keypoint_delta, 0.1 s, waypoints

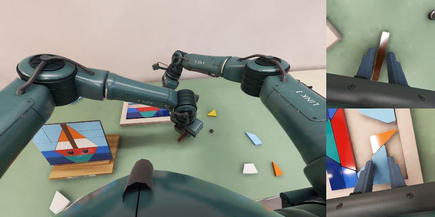R -13 419 491, -42 90 -11, -9 8 99, 26. L 97 440 292, 17 97 18, 72 0 -69, 25. Base. Head -8 46. Camera 458, 0 72 70, 100 0 0

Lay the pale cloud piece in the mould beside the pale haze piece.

R500498500500500495500500505 L500500500487499512513499488 B500501500
